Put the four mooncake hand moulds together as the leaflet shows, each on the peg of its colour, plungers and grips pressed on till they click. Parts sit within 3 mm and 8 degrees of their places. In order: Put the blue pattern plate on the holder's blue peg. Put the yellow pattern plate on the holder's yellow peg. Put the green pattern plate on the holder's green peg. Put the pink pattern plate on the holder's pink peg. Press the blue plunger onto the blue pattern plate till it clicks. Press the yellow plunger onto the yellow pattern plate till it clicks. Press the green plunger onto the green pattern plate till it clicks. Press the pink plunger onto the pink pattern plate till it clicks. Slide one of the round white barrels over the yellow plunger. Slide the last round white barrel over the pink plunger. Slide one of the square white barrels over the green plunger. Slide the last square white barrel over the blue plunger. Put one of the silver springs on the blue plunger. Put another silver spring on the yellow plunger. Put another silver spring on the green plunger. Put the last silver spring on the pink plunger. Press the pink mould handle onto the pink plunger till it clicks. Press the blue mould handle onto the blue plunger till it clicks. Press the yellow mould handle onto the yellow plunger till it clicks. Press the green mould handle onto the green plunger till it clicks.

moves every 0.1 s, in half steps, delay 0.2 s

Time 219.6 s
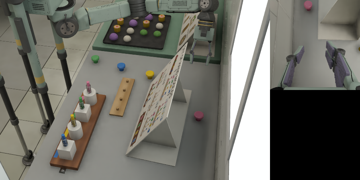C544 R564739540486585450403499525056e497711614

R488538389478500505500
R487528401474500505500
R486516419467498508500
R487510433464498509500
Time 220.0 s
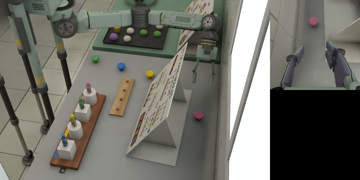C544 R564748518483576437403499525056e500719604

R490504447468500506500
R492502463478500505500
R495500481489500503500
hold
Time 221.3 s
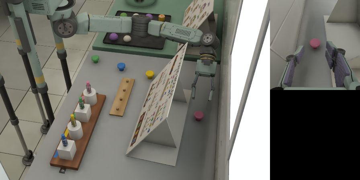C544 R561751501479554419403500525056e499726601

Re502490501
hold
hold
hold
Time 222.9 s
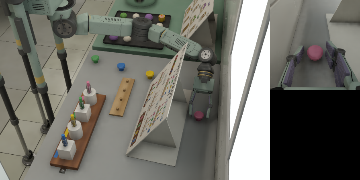C544 R558761486479554419403500525056e500727593

hold
hold
R500500500500500500477
hold
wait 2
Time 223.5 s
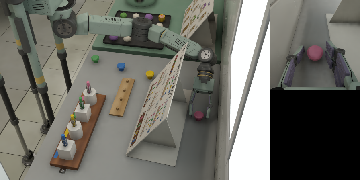C544 R558761486479554419403500525050e500727593

hold
hold
hold
R500500500500500500493
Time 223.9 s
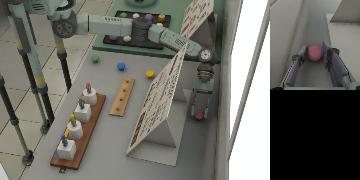C544 R558761486479554419403500525038e500727593

R501492505
R505478519
R511470540500492500504
R518474563500480500500
R521482578500472500500
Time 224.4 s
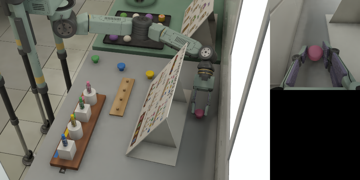C544 R558758488480554419403500524038e500726594

R520490582500468500500
R516496585499466502500
R511500586499466502500
R505500592500466500500
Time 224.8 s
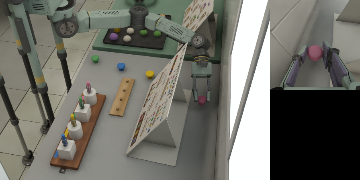C544 R562755505498555416400500502038e497725614

R497500594500468500500
R493500596500466500500
R489502599502466501500
R487504590502470501500
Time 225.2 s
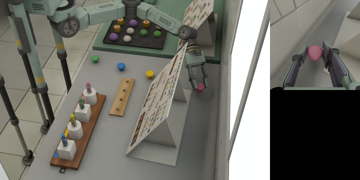C544 R563755525520554418403500476038e488722636

R487508583500472500500e448448559
R488514565500476500500e457454544
R492518544500486500500e473478526
R495518523
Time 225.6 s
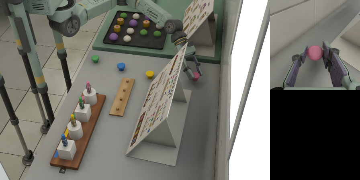C544 R560756544538554425411500454038e475712653

hold
R500502500
R500500500502498501500
hold
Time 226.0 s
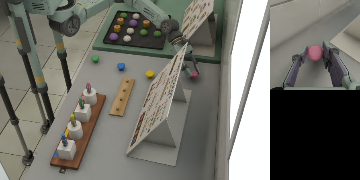C544 R559759548541554427413500451038e471710657

R500500500500500500500
R501504498
R500510500
R500512500
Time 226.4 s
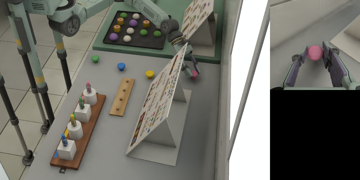C544 R559759549542555427413500450038e471709656

R500510500
R500506500
hold
hold
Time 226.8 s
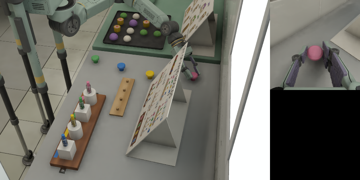C544 R559761548542555427413500450038e472710656

R500502500500500500517
hold
hold
hold
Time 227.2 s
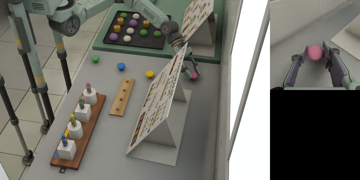C544 R559761548542554427413500450042e471711656

hold
hold
R500498500507500504500
R501498498521500512500
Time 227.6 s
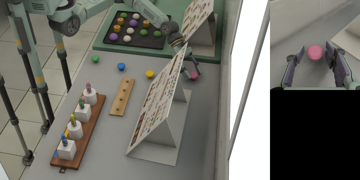C544 R559761548542554427413500450055e471711656

R502496497529500518500
R503498499534500518500
R501500498535500519500
R501500498532500520500
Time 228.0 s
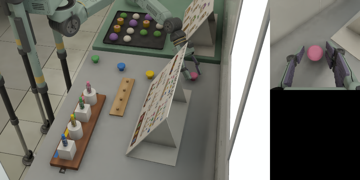C544 R560761548536569437413500451055e475701651

R501500498532500520500
R500502500535498519500
R501502498535500519500
R501500498534500518500
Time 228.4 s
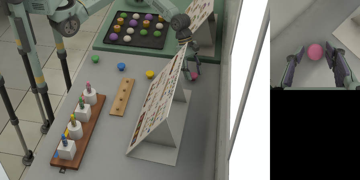C544 R560761548524586456413499451055e482689639

R501502498534500518500
R501502498534500518500e532504428
R500504500534500518500
R500506500534500518500e531516423
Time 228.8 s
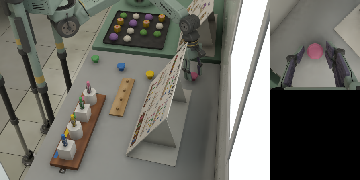C544 R560761548512597479413500451055e488683624

R501502498527500514500
hold
hold
R499502502
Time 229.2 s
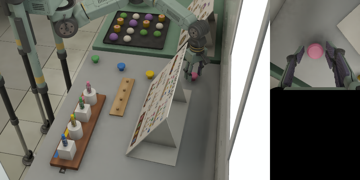C544 R560762547500600500413500450055e494686609

hold
R500500500500500500473
hold
hold
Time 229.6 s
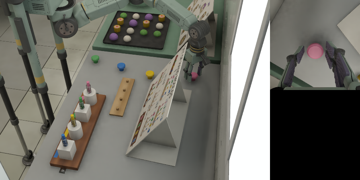C544 R560762548500600500413500450055e495686608

hold
hold
hold
hold
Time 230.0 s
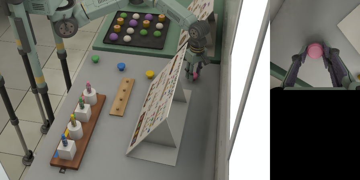C544 R560762548500600500413500450038e495686608

hold
R500486500
R500458500500502500500
R497426501500506500500e492476502
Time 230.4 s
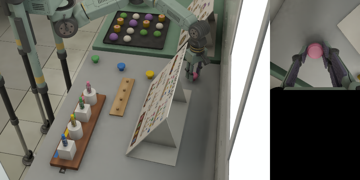C544 R560762548500600500413500450037e495686608

R495404501500508500500e495482504
R491392504500510500500e495488509
R484390507502510501500e490478505
R472394511502512501500e484470511
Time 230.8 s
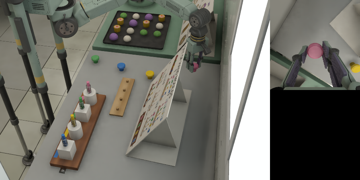C544 R559745548500600500411500455037e493682609

R458396515500512500500e482470522
R438416521499512502500e474472543
R417442529501510503500e472486562
R401470529501510503500e467496574
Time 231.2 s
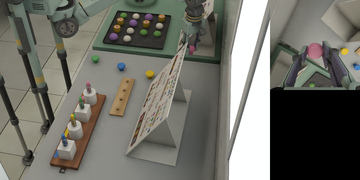C544 R552722550501600500407501462037e490677613

R396494521501512503500
R391506506501512503500
R390510489501510503500e482508541
R389510475501512503500e499522525
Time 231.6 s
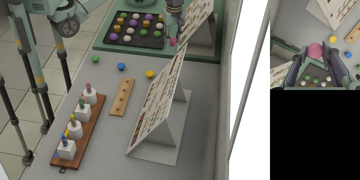C544 R531717555501600500404501470037e482674628

R392508465501512503500e501512510
R390506457500512504500
R396506451500510504500
R399508446499510502500e519504472
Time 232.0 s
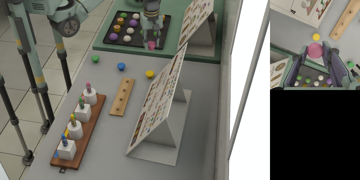C544 R507718550501600500402501479037e479675634

R402506443499512502500e532516459
R403506441499512502500e528504449
R404506439499512502500e523490439
R403504436499512502500e531502425
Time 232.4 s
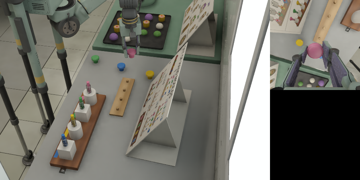C544 R486719538501600500401501487037e483675628

R403504436499512502500e530502415
R403506436501510503500e529506405
R405506437499510502500e523508400
R406506438499512502500e515502399
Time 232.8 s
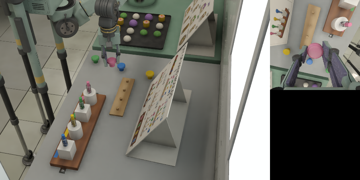C544 R465720525501600500400501496037e489674613

R415504444499510502500e513510398
R431510456499508502500e510514415
R460520473e504512451
R481520489499502502500
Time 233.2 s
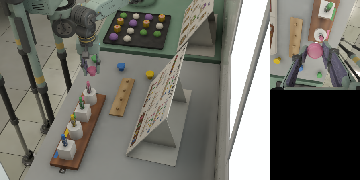C544 R446721512500600500400500503037e492675590

hold
hold
hold
R502510501
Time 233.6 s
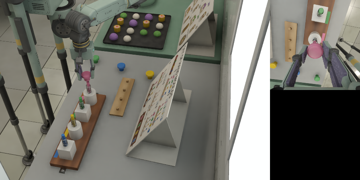C544 R442724510500600500400500505037e493677583

R502522501
R502524501
R500522500
R500520500
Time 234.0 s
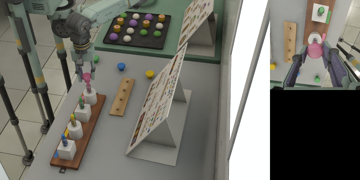C544 R442727510500600500400500505037e493678584

R500518500
R500518500
R500518500
R500518500
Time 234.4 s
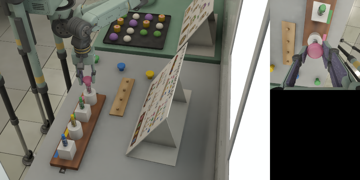C544 R442732510500600500400500505037e494679584

R500524500
R500526500
R500522500
R502512501
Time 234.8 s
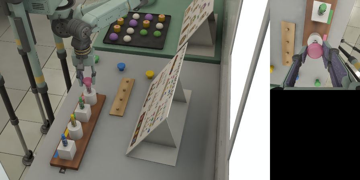C544 R442733510500600499400500505038e494680584

R502502501
R500496500
R500490500
R500488500
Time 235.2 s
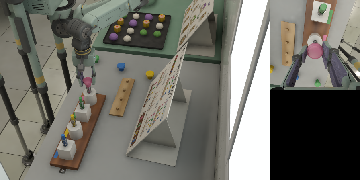C544 R443733510499600500400499505037e494680584

hold
hold
hold
R500506500
R500510500
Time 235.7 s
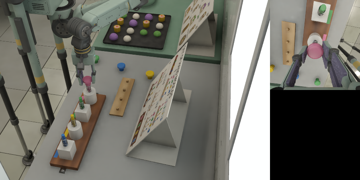C544 R443731510500600500400500505037e494679584

hold
R500502500
hold
hold
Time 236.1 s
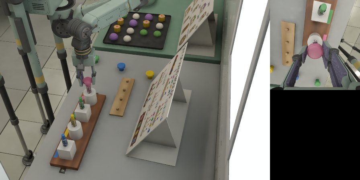C544 R442733510499600500400499505037e494680584

R500500500500500500517
hold
hold
hold
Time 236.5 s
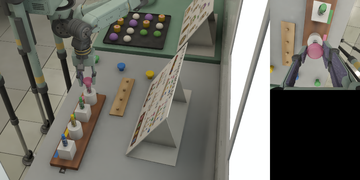C544 R443733510500600500400500505041e494680584

hold
hold
R500494500
R500472500
R506448506
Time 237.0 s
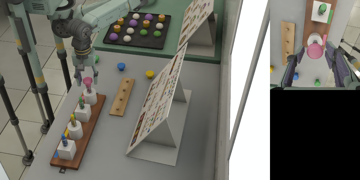C544 R442733510500600500400500505054e494680584

R528440524
R550452545
R567484559
R575512565e511546586
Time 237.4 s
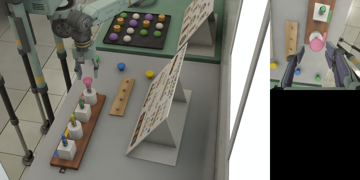C544 R445723512500600500400500505054e493677587

R578528568e504548594
R580534569e486526604
R578536568e478520601
R576536567e470512596
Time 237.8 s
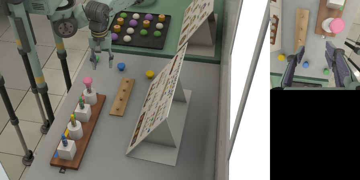C544 R460724525499600499400499505054e495685607

R570536561501500498500e466508582
R563532555e472516569
R548522541
R532514529
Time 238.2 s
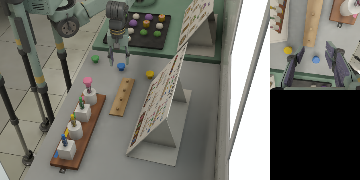C544 R477731540499600500400499505054e488688628

R515508514
hold
hold
hold
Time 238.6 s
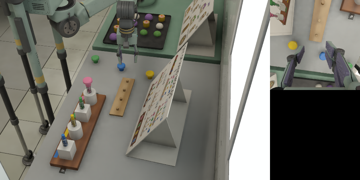C544 R484735546499600500400499505054e486692635

hold
B496498500
R500500500 B487493500
B475487500
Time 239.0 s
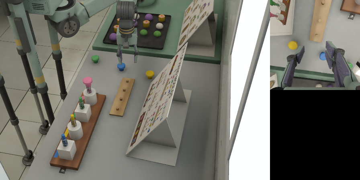C544 R484735546500600500400500504054e486692635

B463481500
B455476500
B448472500
B446471500
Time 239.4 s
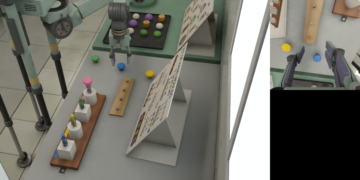C544 R474735543500600500400500505054e475692632

B447472500
B451474501
B458478501
B469483500
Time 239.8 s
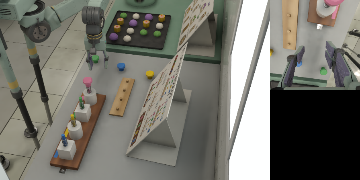C544 R449735536500600500400500504054e450692625

B480489500
hold
hold
hold
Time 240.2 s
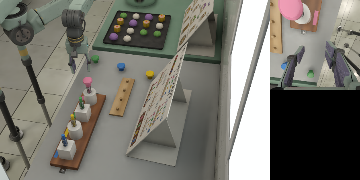C544 R432735532500600500400500504054e434692621

hold
hold
hold
hold
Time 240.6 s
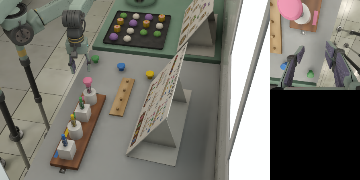C544 R433735532500600500400500504054e434692621

R520502517e480480521
R543506538e467478539
R565508558
R579510567
